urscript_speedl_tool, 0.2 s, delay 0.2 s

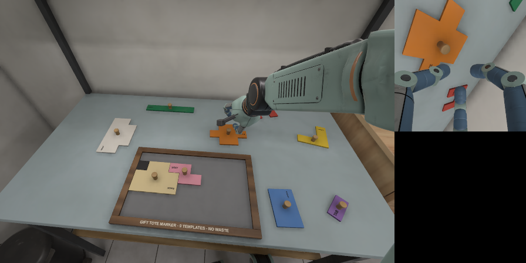R 138 438 473, -8 82 57, 7 -57 82, 32, tips 0 -24 147, 21 12 146, -21 12 147. Base. Camera 528, 0 73 68, 100 0 0

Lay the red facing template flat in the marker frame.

speedl(in_tool([-0.174, 0.113, 0.106, 0.51, -0.07, -0.40]), a=5)
rq_move(197)
set_thumb([0.000, 0.000, 0.000])
set_index([0.000, 0.000, 0.000])
set_middle([0.000, 0.000, 0.000])
set_base([0.000, 0.000, 0.00])
